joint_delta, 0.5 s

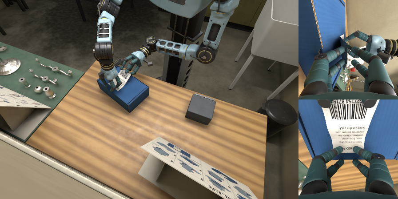R joints 45 7 -58 72 37 -92 -41, 498 -20 95, 7 1 -100, -2 100 0, 22, tips 19 -19 130, 19 19 130, -19 19 130, -19 -18 131. L joints 4 11 -75 93 -73 -75 -86, 394 -23 119, 98 2 -21, 21 1 98, 14, tips 19 15 131, 19 -15 131, -19 -16 132, -19 15 131. Torso joints 791. Base. Camera 757 475 776, -40 -36 -84, -67 74 0

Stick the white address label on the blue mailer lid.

R497501497500496505501503t500498501i500501500m500501500r500499500 L499501499503499499499501t500500500i500500500m500503498r500499500 B500500500
